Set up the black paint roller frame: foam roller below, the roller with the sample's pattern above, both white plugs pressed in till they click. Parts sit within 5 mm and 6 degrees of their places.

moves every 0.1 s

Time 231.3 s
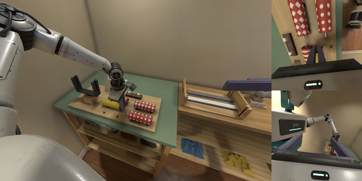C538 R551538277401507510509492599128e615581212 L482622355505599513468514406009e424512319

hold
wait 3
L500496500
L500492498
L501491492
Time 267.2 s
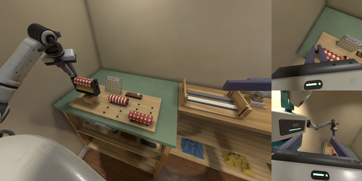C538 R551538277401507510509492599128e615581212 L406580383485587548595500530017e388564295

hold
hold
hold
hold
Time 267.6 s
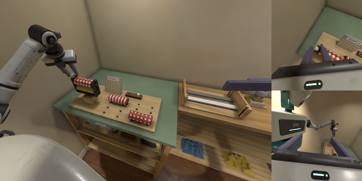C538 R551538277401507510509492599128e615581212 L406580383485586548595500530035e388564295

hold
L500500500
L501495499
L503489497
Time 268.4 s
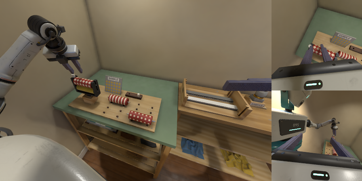C538 R551538277401507510509492599128e615581212 L419574379491587549598500518035e387558297

L553503493500517500500
L555503492499518500500
L551503492499517499500
L544503493500515499500e495442494
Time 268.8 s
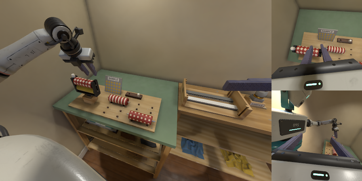C538 R551538277401507510509492599128e615581212 L441575376503587549600501493035e386546297

L542503494500515499500e500434493
L549503493499517499500e512440501
L557504492499518499500e520454509
L559506492499519499500e525464513
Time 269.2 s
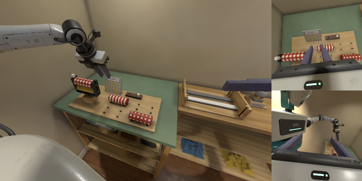C538 R551538277401507510509492599128e615581212 L462577372513588546595501469035e390519297

L558508493499519499500
L556513496500518499500
L554520499500516498500
L550527503500514498500
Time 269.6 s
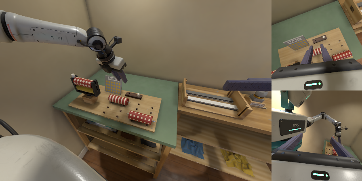C538 R551538277401507510509492599128e615581212 L485584371524588540585501447035e404508305

L545532507500512499500
L538538511500509499500
L531541514500506499500
L523540516
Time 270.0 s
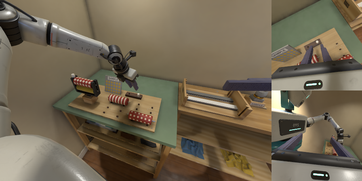C538 R551538277401507510509492599128e615581212 L500601376529589536579500438035e421508316

L516534515501502499500
L510524511
L505514507
L503505503
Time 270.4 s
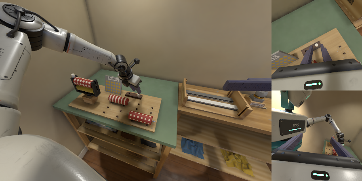C538 R551538277401507510509492599128e615581212 L504610380530588537578500437035e429512321

hold
hold
L501505503
L503511505
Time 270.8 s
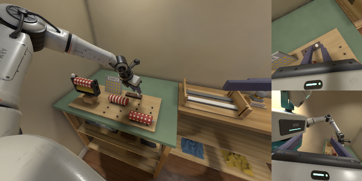C538 R551538277401507510509492599128e615581212 L504611381530588537578500437035e429513321

L506517507
L506520509e512513508
L506517507e510513507
L504512505500500500466
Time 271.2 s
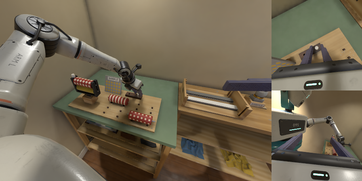C538 R551538277401507510509492599128e615581212 L507619384530588537578500437035e434518324

L502506503
hold
hold
L500500500
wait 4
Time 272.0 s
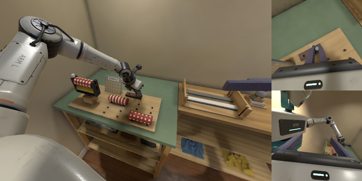C538 R551538277401507510509492599128e615581212 L507620384530588537578500437016e435519325

L500495500
L500488500
L500476500
L500465500
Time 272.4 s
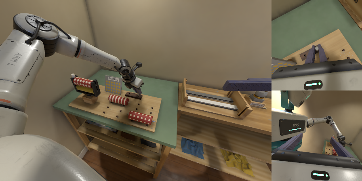C538 R551538277401507510509492599128e615581212 L507614384530588537578500437016e434517324

L500456500
L498451499500499500500
L494449498500498500500
L488449498500496500500e482485487
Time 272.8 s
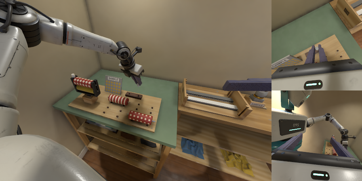C538 R551538277401507510509492599128e615581212 L506594384529588538579500438016e428509319

L479453497500493500500
L470459495499490500500
L462465493499488501500
L456471491499486501500
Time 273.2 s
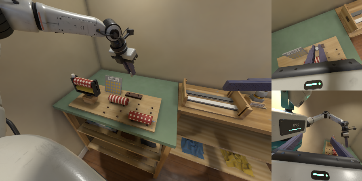C538 R551538277401507510509492599128e615581212 L494575382524588541586500449016e417503311

L453475491500484501500
L451478491500484501500e469503480
L450480491500484501500
L449480491499484500500
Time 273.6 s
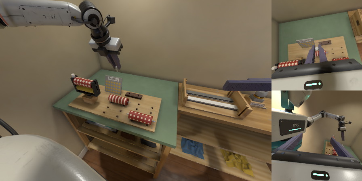C538 R551538277401507510509492599128e615581212 L473565377514588546596500470016e403504302

L450480491499483501500
L450482491499483501500
L453489491500484501500
L458499492500486501500
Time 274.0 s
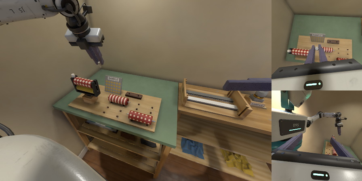C538 R551538277401507510509492599128e615581212 L455557374505588547600499491016e392510294

L467513494500489501500e484526496
L476526496499492501500e486533501
L486535498e490533503
L494536500500498501500e494530504
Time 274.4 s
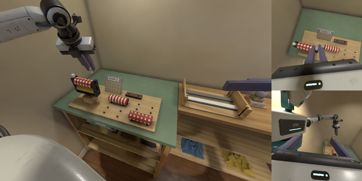C538 R551538277401507510509492599128e615581212 L442567371498588547600499505016e386524294

L499527500
L500517500
L500508499
hold
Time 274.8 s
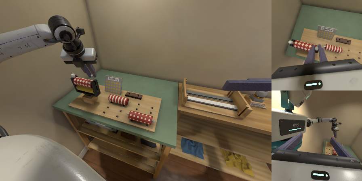C538 R551538277401507510509492599128e615581212 L442575371497588547600500506016e385531295

L500500500
hold
hold
L500502500
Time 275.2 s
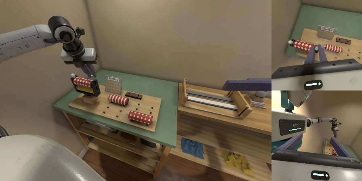C538 R551538277401507510509492599128e615581212 L442575371497588547600500506016e385531295

L500504500
L500505500
L500505500
L500505500
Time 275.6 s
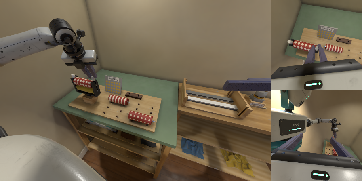C538 R551538277401507510509492599128e615581212 L442577371497588547600500506016e385533295

L500505500e499502499
L500505500e499497498
L500504500e498495497
Le499495498
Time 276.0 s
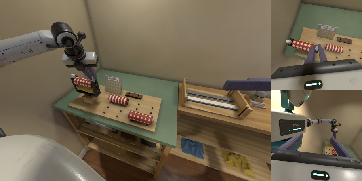C538 R551538277401507510509492599128e615581212 L441579371497588547600500506016e384533295

hold
hold
hold
L499505500
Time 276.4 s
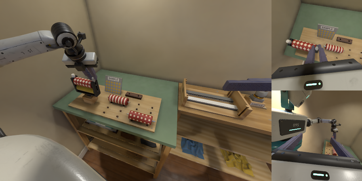C538 R551538277401507510509492599128e615581212 L442579371497588547600500506016e384532294

L500509500
L500512500
L499516500
L497519500
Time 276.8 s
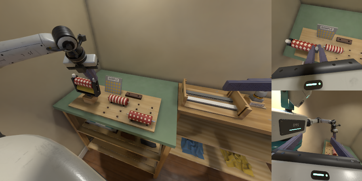C538 R551538277401507510509492599128e614581213 L442580372498587549600499506016e384532294

L497521500
L496521500
L496519500
L496513500
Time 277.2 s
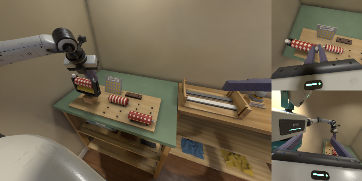C538 R551538277401507510509492599128e614581213 L442581372498587550600499506016e383530294

L496506500
L496500500
L497495500
L499494500e501500502
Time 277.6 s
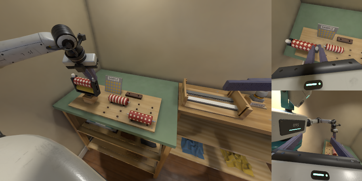C538 R551538277401507510509492599128e615581212 L441580371498588547600500506016e384533294

hold
hold
hold
L500501499
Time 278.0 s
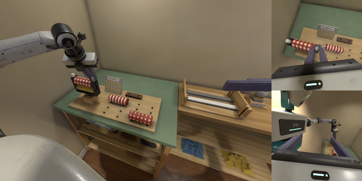C538 R551538277401507510509492599128e615581212 L441580371497588547600500506016e384533294

L500503499500500500518
L500503499
hold
hold
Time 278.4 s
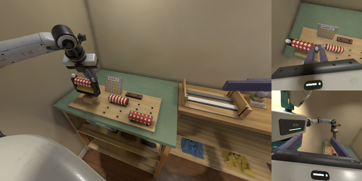C538 R551538277401507510509492599128e615581212 L441581371498588547600499506029e384532294

hold
hold
L500500500
L500496499
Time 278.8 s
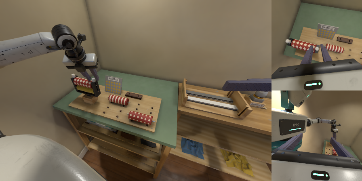C538 R551538277401507510509492599128e615581212 L441580371498588547600500506034e384533294

L501491497
L503482495
L507475493500500500509
L517472491
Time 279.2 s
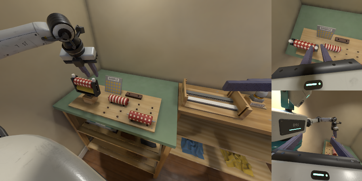C538 R551538277401507510509492599128e615581212 L444572368497588547600500506034e385529294

L529472490500500500518
L537475490
L539478490500500500520
L535482491
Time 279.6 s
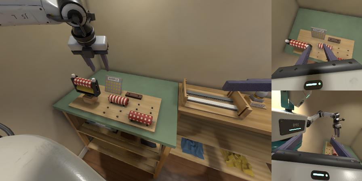C538 R551538277401507510509492599128e615581212 L459561364496588547600501506058e395506295

L529485493
L519489496
L511494498
L505497499
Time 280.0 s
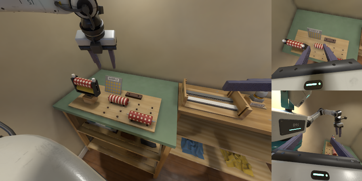C538 R551538277401507510509492599128e615581212 L467557362497588547600500506058e402498296

L502499500500501499503
L500500500
L499500500500500500500
hold
